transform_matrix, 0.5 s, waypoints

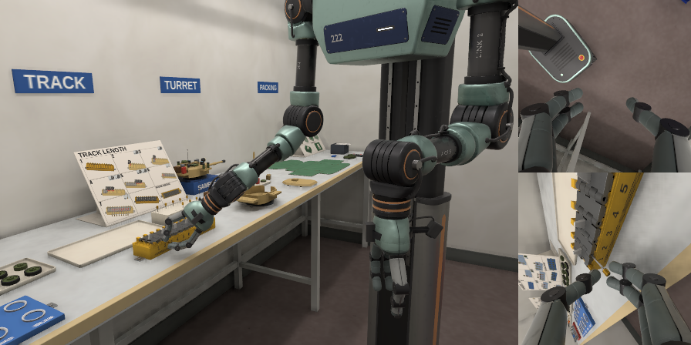R 470 -378 50, 60 -46 -65, -50 42 -76, 9, tips 0 -14 145, 12 14 147, -12 10 145. L 334 235 102, -4 0 -100, 65 76 -2, 62, tips 0 40 146, 12 -39 147, -12 -39 147. Base. Camera 861 568 441, -59 -78 -20, -80 61 -3
right matrix: -0.627 -0.500 0.598 0.470 -0.779 0.422 -0.463 -0.378 -0.021 -0.756 -0.654 0.050; gripper: 0.009; thumb: 0.000 -0.014 0.145; index: 0.012 0.014 0.147; middle: -0.012 0.010 0.145
left matrix: -0.760 0.649 -0.041 0.334 0.649 0.760 0.005 0.235 0.034 -0.023 -0.999 0.102; gripper: 0.062; thumb: 0.000 0.040 0.146; index: 0.012 -0.039 0.147; middle: -0.012 -0.039 0.147
base: 0.000 0.000 0.000

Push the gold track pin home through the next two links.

right matrix: -0.599 -0.531 0.599 0.467 -0.801 0.380 -0.463 -0.370 0.019 -0.757 -0.653 0.049; gripper: 0.014; thumb: 0.000 -0.016 0.146; index: 0.012 0.015 0.147; middle: -0.012 0.014 0.147
left matrix: -0.760 0.649 -0.041 0.334 0.649 0.760 0.004 0.235 0.034 -0.023 -0.999 0.102; gripper: 0.061; index: 0.012 -0.038 0.147; middle: -0.012 -0.038 0.147
